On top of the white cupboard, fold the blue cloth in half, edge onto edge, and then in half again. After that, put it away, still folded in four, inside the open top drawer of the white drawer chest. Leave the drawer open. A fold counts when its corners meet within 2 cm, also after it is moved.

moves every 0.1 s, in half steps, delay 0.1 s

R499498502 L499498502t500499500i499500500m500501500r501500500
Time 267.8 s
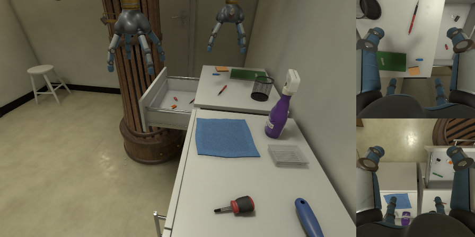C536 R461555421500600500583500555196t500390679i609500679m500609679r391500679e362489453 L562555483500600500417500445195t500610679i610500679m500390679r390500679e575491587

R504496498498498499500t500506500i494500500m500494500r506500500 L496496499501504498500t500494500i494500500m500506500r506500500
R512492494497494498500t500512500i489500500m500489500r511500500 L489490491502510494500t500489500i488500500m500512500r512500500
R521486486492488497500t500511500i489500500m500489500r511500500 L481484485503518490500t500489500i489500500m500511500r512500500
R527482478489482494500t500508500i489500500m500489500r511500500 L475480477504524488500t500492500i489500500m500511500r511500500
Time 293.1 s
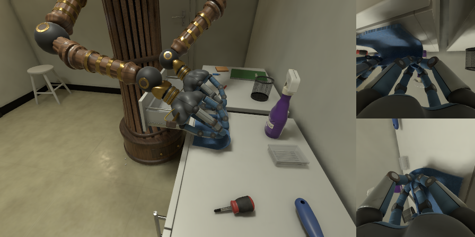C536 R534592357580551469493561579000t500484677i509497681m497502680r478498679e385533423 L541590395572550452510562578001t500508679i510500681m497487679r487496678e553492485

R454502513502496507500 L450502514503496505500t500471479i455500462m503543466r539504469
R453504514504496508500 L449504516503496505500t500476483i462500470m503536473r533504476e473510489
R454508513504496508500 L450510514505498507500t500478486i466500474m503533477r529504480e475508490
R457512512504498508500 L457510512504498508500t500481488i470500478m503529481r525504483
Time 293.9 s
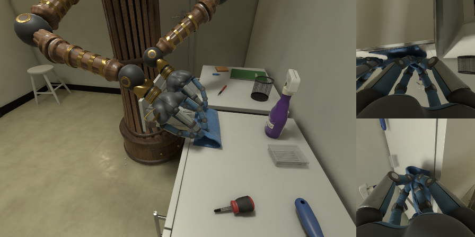C536 R517596361576559473485557581000t500484677i509497681m497502680r478498679e372526422 L523595399569558457502558582002t500509679i510500681m498487680r487496678e545497482

Lt500468476i453500458m502545462r542504465
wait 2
R500496503t500528481i455503461m503453461r543502468 L500496503t500470477i454500460m502544463r541504466
R500494503t500515488i471503475m503471478r530502479 Lt500482486i468500473m502531476r528504478
R500494500t500491498i505503493m503504494r501502494 L502494504t500506496i501500493m502502492r501504493
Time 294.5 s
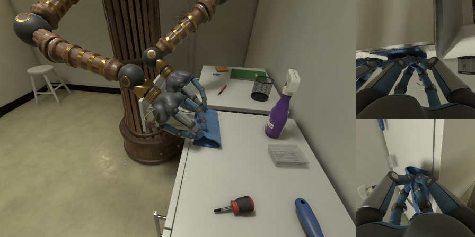C536 R517596361576560473484557581000t500484677i509497681m497502680r478498679e372525422 L523595399569559457502557582001t500508679i510500681m498487679r487496678e545497482

R500494500t500476501i531502499m503540501r480502499 L502492507t500518499i522499498m503480499r481504500
R499494494t500470504i532502501m503542500r476502501 L503494512t500524501i526499499m503476501r477504502
R499494489t500479503i529501502m502538500r478501503 L504496518t500522502i525499501m502476503r478502504
R498494480t500493501i514500501m500516499r491500502 L506496525t500510502i510500501m500490502r491500502
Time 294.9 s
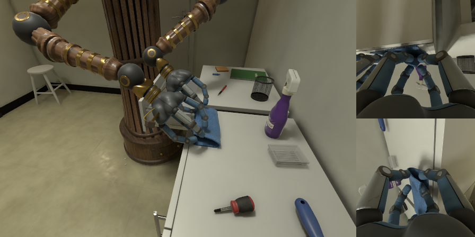C536 R517595360576560473484556581048t500462678i531500678m500530680r463500677e372524421 L523594400569559458502557582033t500526677i526500678m500474677r473500677e546496482

R497496472i505500500m500505500r499500500 L506496535t500502501i502500501m500498501r499500501e513494506
R494494465 L507494543i498500501m500502501e519490508
R489494459r501500500 L508492547m500502500
R481492460502504497500 L508490547500504500500
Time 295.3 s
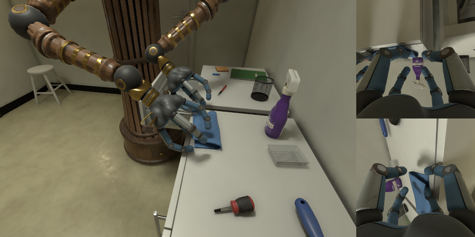C536 R516595353576560473484556581071t500455679i544500679m500545679r455500679e374519418 L524593407569559457502557582052t500535679i536500679m500464679r464500679e550495484

R472488468509510495500 L508482542500508500500
R460486483515516491500 L506468531502518501500
R447486496520520488500 L505458517503526502500e548444520
R446488504523522487500 L507456508503530502500e547438522
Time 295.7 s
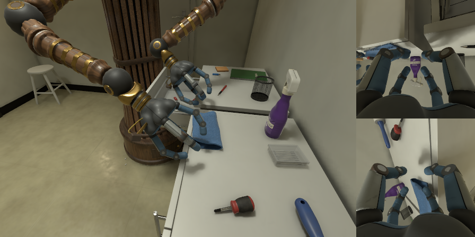C536 R509593345576558472492551586071t500455679i544500679m500545679r455500679e371517418 L526589415565559452508557582051t500535679i535500679m500465679r465500679e559490488

R455490503526524487500 L506462502503530502500e543446523
R466494504527522488500 L509474489505530504500e534456522
R473496505527520488500 L510486475506530502500
R479498507527518488500 L511490470504532501500
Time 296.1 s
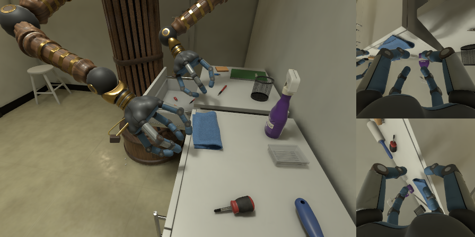C536 R499591345577556469513534593071t500455679i544500679m500545679r455500679e362520423 L527582414551562440526555579051t500535679i535500679m500465679r465500679e568477492

R479498507527520488500e488510509 L511490470503532502500
R478496505527520488500e487504507 L509488472505532504500
R476496504527518488500e489512511 L508488471505532504500
R478496505527518488500e490516513 L509488469505532504500
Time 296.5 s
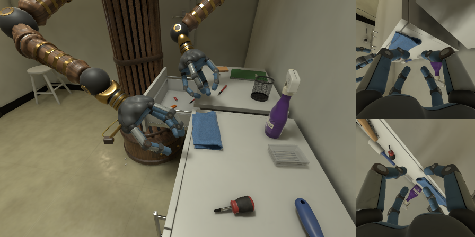C536 R494591346578555469529511595071t500455679i544500679m500545679r455500679e357522426 L528580407535565432544553573051t500535679i535500679m500465679r465500679e574470497

R478498505527520488500 L511490470506532502500
R479498507529520489500 L511488470504530501500e524482524
R479498507529520489500 L508488471503532502500e526498525
R478498505527520488500 L511488470505532504500e520492520
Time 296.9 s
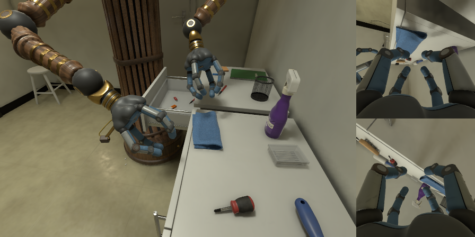C536 R489591347578555470544487589071t500455679i544500679m500545679r455500679e353524429 L529578399517568429560550563051t500535679i535500679m500465679r465500679e579464502

R478498505524518489500 L511490473505530504500e509478512
R479498504523516490500 L509490476503526502500
R483498505520514490500 L506490479502522501500
R488498506515510494500 L505492484502516501500
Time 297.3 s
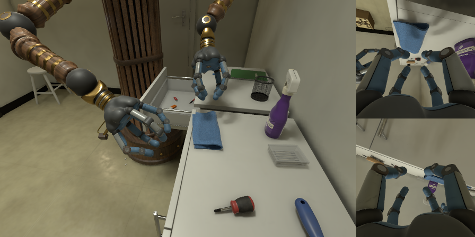C536 R484591347578554469554466577071t500455679i544500679m500545679r455500679e349525432 L530577393500571429571549550051t500535679i535500679m500465679r465500679e582460505

R492498504511508496500 L505496491502512501500
L502496497502506501500
L502496501
R501496506500500500500
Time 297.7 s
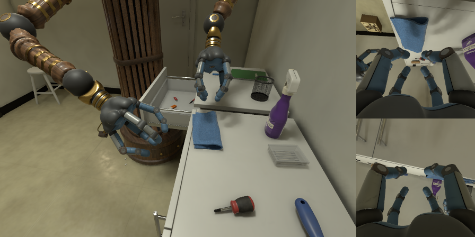C536 R482591347579553469557458570071t500455679i544500679m500545679r455500679e348526434 L531576390493572431575549543051t500535679i535500679m500465679r465500679e581457505

hold
hold
L498510483500498500500
L496522463503496500500e466522463
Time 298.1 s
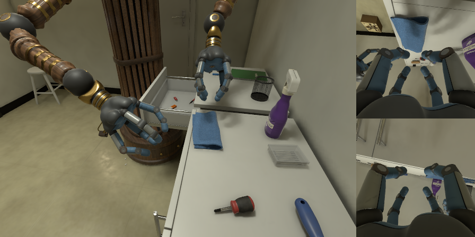C536 R482591348579553469557457570071t500455679i544500679m500545679r455500679e348526434 L531575390493572431575549544051t500535679i535500679m500465679r465500679e581457505

L494534447508494499500e457540454
L494542437508494499500e454560451
L492544433508494499500e447564451
L492542435508492499500e445566454
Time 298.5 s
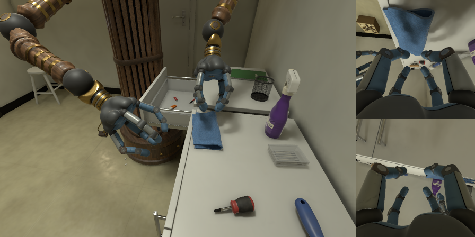C536 R482591347579553469557457570071t500455679i544500679m500545679r455500679e348526434 L530583378496575434574547549051t500535679i535500679m500465679r465500679e573465496

R500496503 L494538449506494499500e453562466
L496538466503496500500e465562477
L498534486e482556491
L500526500e492548497
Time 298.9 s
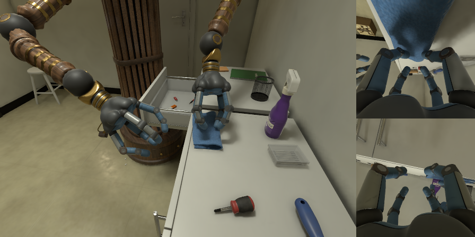C536 R482591347579553469557457570071t500455679i544500679m500545679r455500679e348526434 L528593366498579438572544554051t500535679i535500679m500465679r465500679e563478489

L503516505e497532500
hold
hold
hold
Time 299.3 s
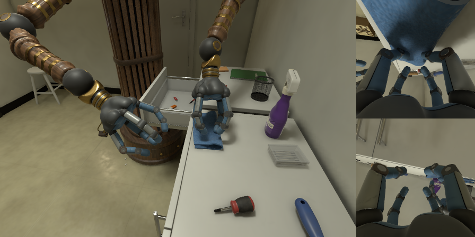C536 R482591347579553469557457570071t500455679i544500679m500545679r455500679e348526434 L528596365499578438572544554049t500534678i534499679m500465679r465500679e563483490

L499502504
Li501501500
L493502505500502500500t500502501
L482504506500508500500
L471504508500512500500i502501501
L466502511500514500500i503501501
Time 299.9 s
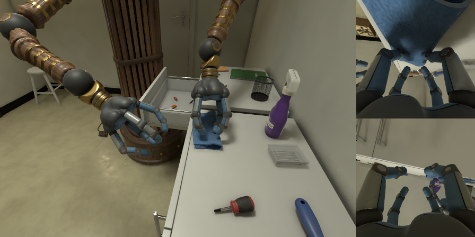C536 R482591347579553469557457570071t500455679i544500679m500545679r455500679e348526434 L527597366497579438573544552049t500534678i533500678m500465679r465500679e563483490

L464502513499516502500t500503502
L466504511499516502500i504501502
L469504511502514501500t500503501i505501502
L470504509502512501500
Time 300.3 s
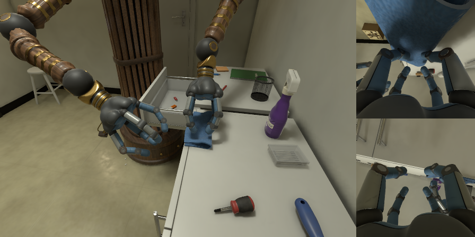C536 R482591347579553469557457570071t500455679i544500679m500545679r455500679e348526434 L520597367491578438579543544049t500534679i533500678m500465679r465500679e563482489

L478504508499510502500t500504501
hold
Li505500502
hold
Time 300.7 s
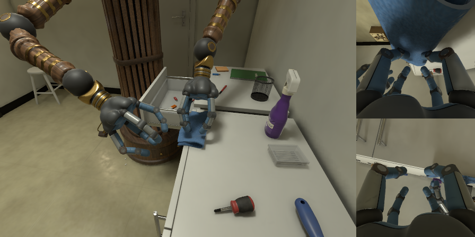C536 R482591347579553469557457570071t500455679i544500679m500545679r455500679e348526434 L515597368487578439582543538050t500534679i534500679m500465679r465500679e562481488

Lt500504502
R499498504508504496500 L496496505
R498500506526512490500 L496480505t500505502e506502505
R498500509543522481500 L500468513502498501500e519500512
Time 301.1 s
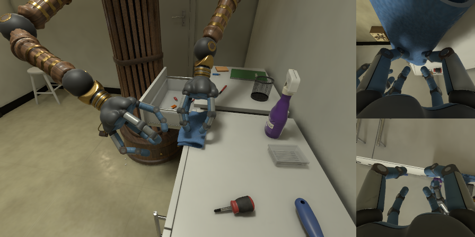C536 R481591348579553470558452567071t500455679i544500679m500545679r455500679e348527434 L515596368486578439581544538051t500536680i536500680m500465679r465500679e562481488

R497500510555530475500 L506462525t500501500i500500499
R494502513564534471500e505528517 L507468539500496500500t500497499i497500499
R492502514568534469500e506528518 L512484550500494500500i497500499
R493504512568534469500e506528518 L512496556500494500500
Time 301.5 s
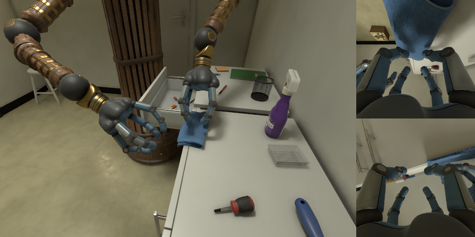C536 R481592350583549474555420524071t500455679i544500679m500545679r455500679e348531437 L517589374488579440580543541052t500537680i537500679m500465679r465500679e568478493

R496504512566534471500e506528518 L512498556500494500500
R496504512566534471500e504526518 L512502556502494501500
R494504513565534470500e504524518 L512504556502494501500
R497508513566532471500e506522515 L508514545
